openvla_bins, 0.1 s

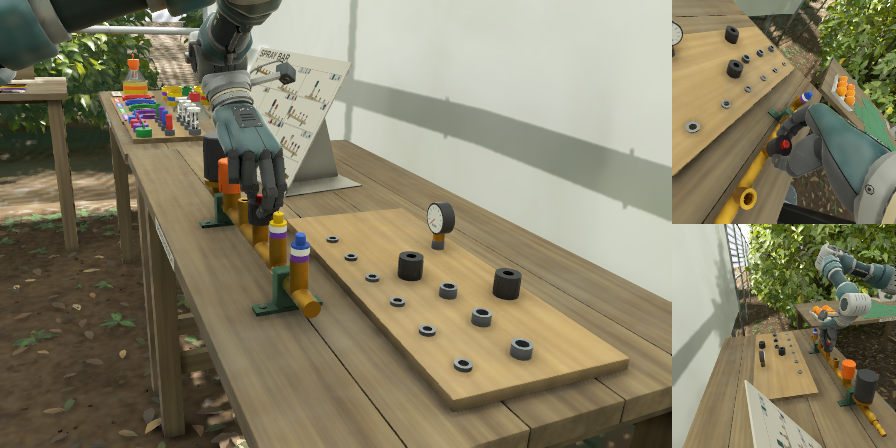R -106 -29 838, -3 94 34, 54 30 -79, 26, tips 14 26 124, 24 67 125, 6 67 125, -10 42 57, -21 41 52. Base. Camera 369, 4 -94 -34

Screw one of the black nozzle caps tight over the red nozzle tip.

128 128 128 127 165 141 29 128 128 128 128 128 128 128 128 128 128 128 128 128 128 128 128 128 128
